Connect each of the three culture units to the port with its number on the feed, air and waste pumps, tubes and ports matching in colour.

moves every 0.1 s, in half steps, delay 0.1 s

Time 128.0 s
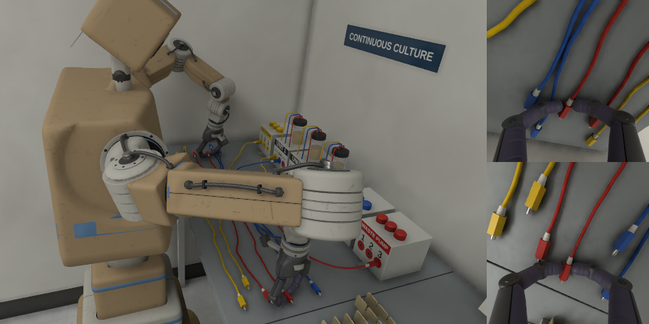C527 R535658397500600500568500574009t500485628i500511628e531560351 L475657571484597518427501432013t500515630i500485631e444559570

Rt500520486i500472477
Rt500521486i500470476
hold
Ri500469475
R499498498 L499494498
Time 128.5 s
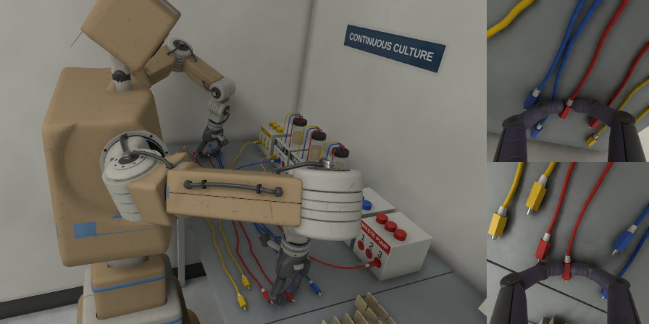C527 R535657397500600500568499574006t500488628i500511628e531560350 L475657571484597518427500432011t500514629i500486630e444559570

R497490499 L498476496
R498478501 L501456493499502498500t500497499
R498464501t500521484i500469472 L509436485499510498500t500496498i500505498
R502454504500498500500 L520430476500520496500i500506498
R508448507498492501500 L530434469500530496500t500496498i500507497e510458482
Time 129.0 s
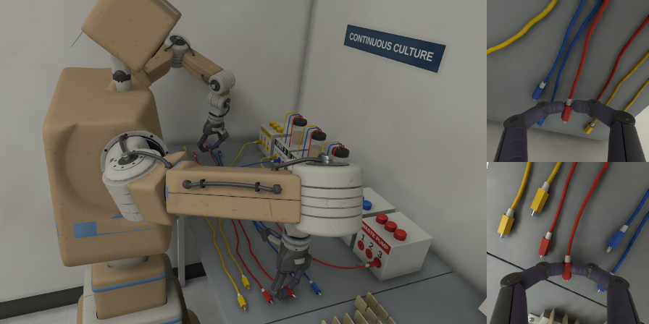C527 R535652397500600500567499574006t500488628i500511629e530558350 L476648569486597518424501435009t500513629i500488629e442555570

R516450510496486502500 L536450468499536494500t500495498i500507497e513464481
R524454513495480504500 L540462467499538494500i500508496
R527460516495478504500 L538472468499538494500t500494497i500509495
R532466516495476502500 L538482468497538493500t500493497i500510495
R531472515495476502500 L537490466497540493500i500511494
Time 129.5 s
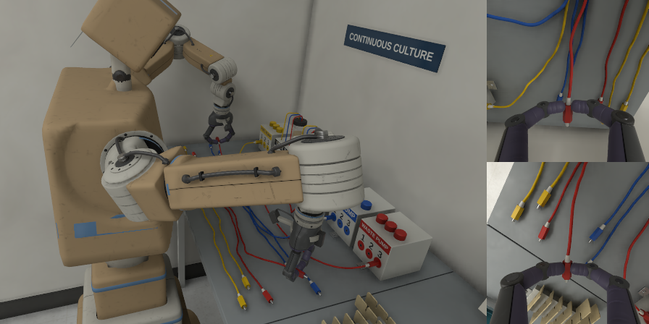C527 R541641401498600497556503583006t500488628i500511629e529551354 L486638562497598521408506462007t500512629i500489630e444547567

R531478515495476502500 L537496466497540493500t500492496i500512493
R529484515495476502500 L538498468495538494500i500514492
R529490515495476502500e504488549 L538498468495538494500t500491495
R531494515494476501500 L540496467495540494500i500515491
R531496515494476501500 L538496468495538494500t500490494i500516490
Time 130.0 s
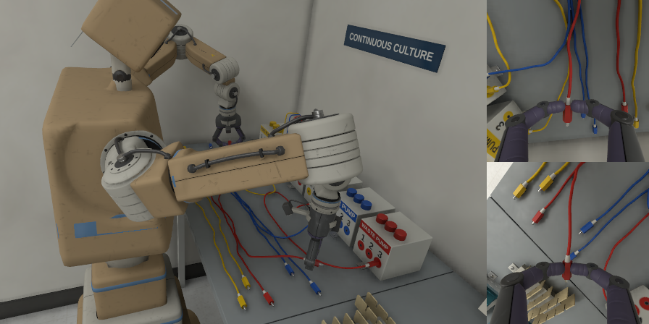C527 R549637405496600492537509593006t500488628i500511629e530547364 L497637553510598516401510496007t500512630i500488630e447546565

R529498515494476501500 L537498470496538495500
R529498515494476501500 L539498469496538495500i500517489
R531498515496476500500 L538498468493538494500t500489493i500518488e517500488
R530498513496476500500 L538496468493540494500i500519488
R530498513494476501500 L539496469494540496500t500488492i500519487
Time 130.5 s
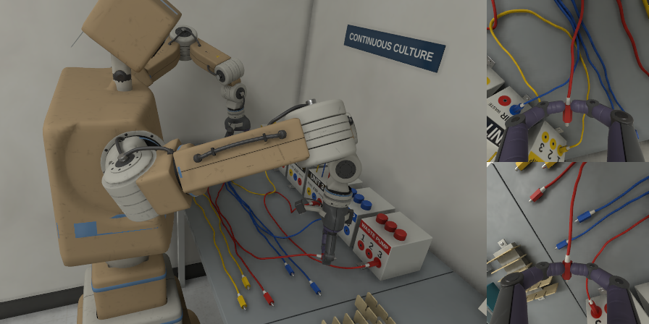C527 R557637409498599486516514598006t500488628i500511629e531547376 L508638545517598507405515529007t500512630i500489630e451547563

R529498515493476499500 L540498467494540496500i500520486
R529500515495476498500 L538500468492538497500t500487492i500521486
R525500513495478498500 L536500468492538497500t500487491i500521485
R521500508496482500500 L535498471494534496500t500486491i500522485
R514498507497488499500 L527498477495528498500i500522484
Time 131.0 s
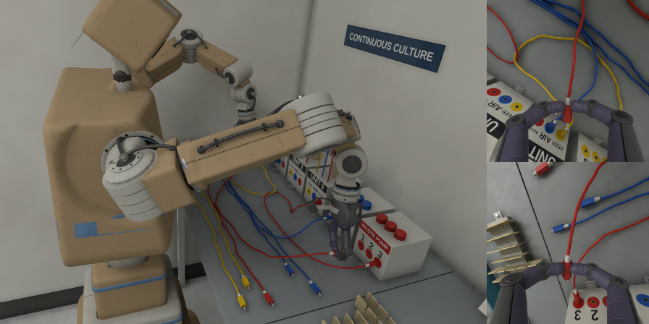C527 R565638412501598480496520598006t500488628i500511629e530548387 L518638538520598495421520558006t500512630i500489630e456548560

R511498504497492499500 L519498483497520499500t500485490i500523483
Li500524482
R497498499499498498500 L500498496499502498500t500485489
Lt500484489i500525481
Li500525480
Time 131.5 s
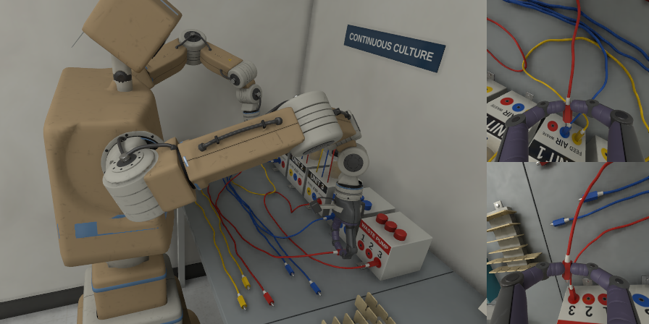C527 R567638414503598479491521597006t500488628i500511629e529549392 L522638535520597490428522566006t500512630i500489630e458549558

Lt500484488i500526479 B501500500
Lt500483488i500527479 B507500500
R498498496501500502500 Li500527478 B517501500
Lt500482487i500528477 B526502500
B530502499
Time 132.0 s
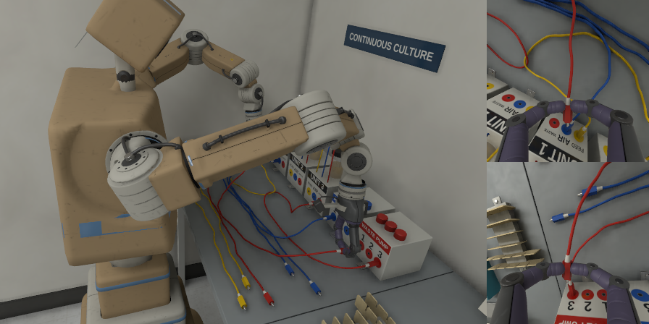C527 R571638415503598479491521597006t500488628i500511629e532549393 L525638536521597490428522566006t500511630i500489630e461549559

B529501499
Lt500481486i500529476 B521501500
L494492496 B511501500
Lt500480485i500530474
hold
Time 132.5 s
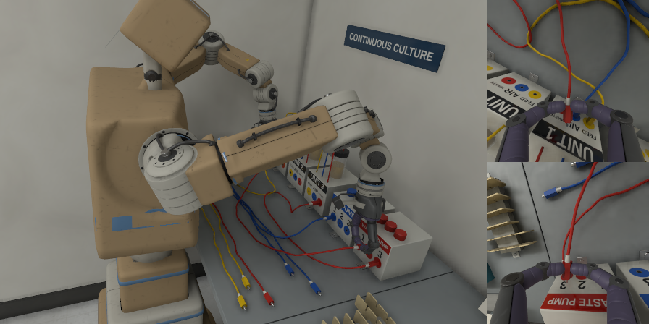C527 R581638419502598479491521597006t500488628i500511629e543549397 L536638541520597490428522566006t500511630i500489630e472549564

Lt500480484i500531473
hold
R500500500 Lt500479483i500532471
hold
hold
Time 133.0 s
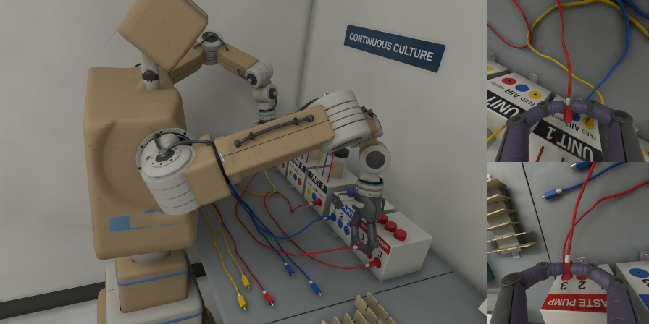C527 R581638419502598479491521597006t500488628i500511629e543549397 L535638540520597490428522566006t500511630i500489630e472549564

Lt500478482i500533469
hold
Lt500477481i500533468
Rt500520485i500469471
hold
L498496496
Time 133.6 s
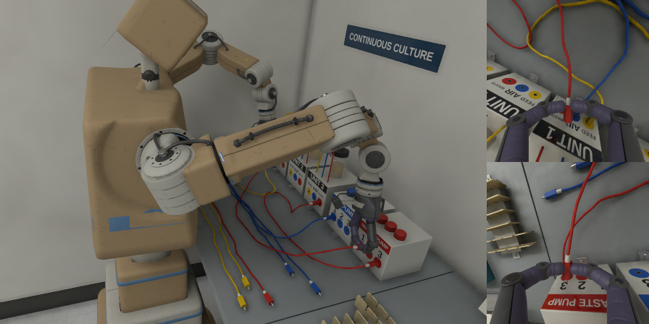C527 R581638419502598479491521597006t500488628i500511629e543549397 L535638540520597490428522566006t500511630i500489630e472549564

R497498499500498500500 L502496486500506500500
R496498500498494501500 L507498473497512499500
R496498502497490499500 L515498451496522500500
R495498504497486499500 L523498435494528501500
R495498504496480500500 L528498421494534501500
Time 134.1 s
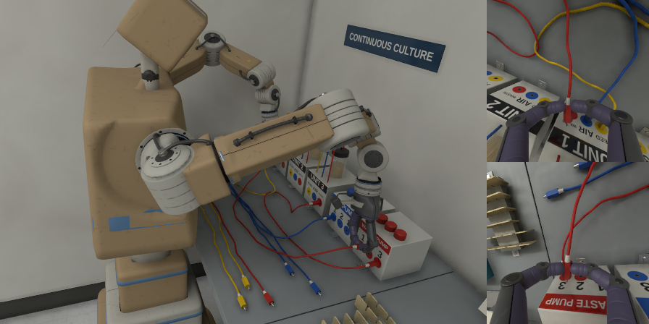C527 R580638420503597478486522597006t500488628i500510629e542549398 L538638534519597486436523573006t500511630i500489630e474549562

R494500505495478498500 L530498416494536501500
R494500505495480498500 L528498417494536501500
R494498507495482498500 L528498421494534501500
R495498504496484500500 L522498437496528502500e537502442
R496498502497490499500 L514498454498520501500
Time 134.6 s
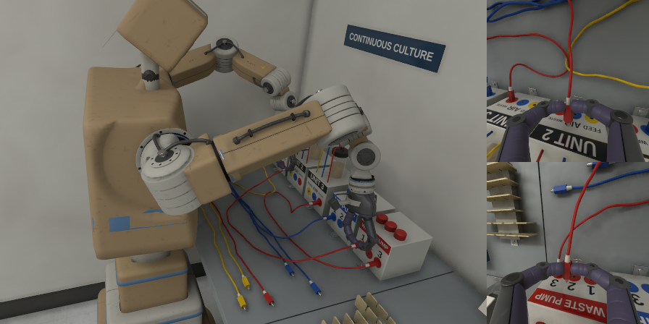C527 R580638422508596475470527592006t500488628i500510629e541548401 L546638513512596476460527588006t500511630i500489630e486551549

R496498500499494498500 L506496475497512499500
hold
R497498499500500500500
R497498499
L497498499
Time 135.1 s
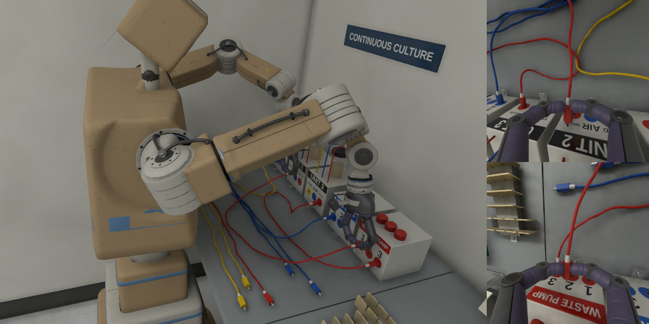C527 R580638422510596474467528590006t500488628i500510629e541548401 L547638509510596474467528590006t500511630i500489630e489551544

hold
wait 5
R498508501 L498508501
R501522502 L498522501
R506538504 L498536501
R508544503 L500540500
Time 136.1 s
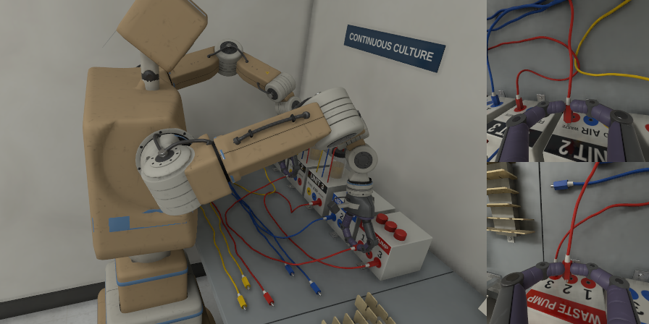C527 R580642422510596474467528590006t500488628i500510629e541550402 L548642509510596474467528590006t500511630i500489630e489553544

R511534506 L505534502
R516520506 L511520504
R516506506 L513506505502500499500
R515502504 L515500504
R511498506 L513498505
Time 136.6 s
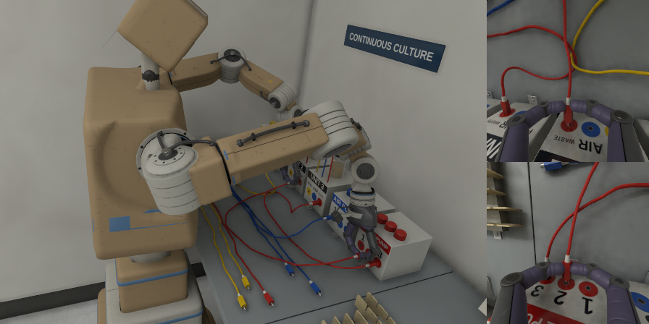C527 R584649424509596474467528590006t500488628i500510629e542557407 L550648510510596474467528590006t500511630i500489630e492558542

R511498506 L514496507
R513498505 L517496508
R516498506 L521496508
R516498506 L521494508t500476479i500533469
R519496507t500521483 L521494508
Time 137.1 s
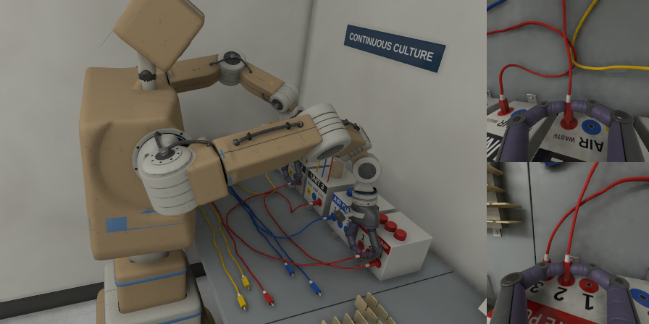C527 R586649424509596474467528590006t500488628i500510629e541560410 L551648510509596474467527590006t500512631i500489630e493560540

R519496507 L521496508
R519498509 L522496510
R519498509 L525494511
R519498509
L523494512500498500500
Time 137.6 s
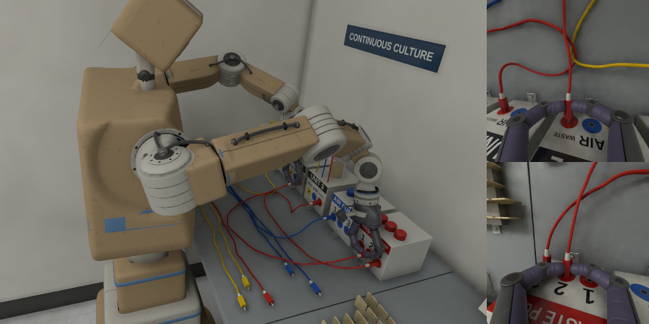C527 R587648425509596474467528590006t500488629i500510629e540562412 L553648511509596474467527590006t500512631i500489630e494560538

hold
R513498505 L511496504
hold
R511498504
R503500501
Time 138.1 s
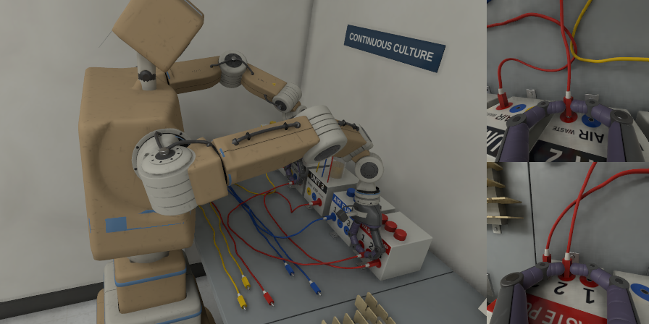C527 R587648425509596474467528590006t500488629i500510629e540562413 L554648511509596474466527590006t500511631i500489630e495561537

R495498498
R492498497
hold
hold
Lt500481485i500527478
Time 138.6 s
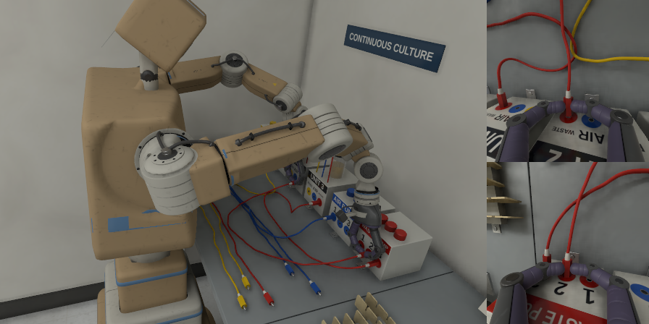C527 R587648425510596474467528590006t500488629i500510629e541560410 L554649511509596474466527590006t500511630i500489630e494560538

R493498499 Lt500493496i500511495
Lt500501500i500499500
Lt500503500i500497500
Lt500505500i500495500
Lt500507499i500493500
Lt500505499i500496500
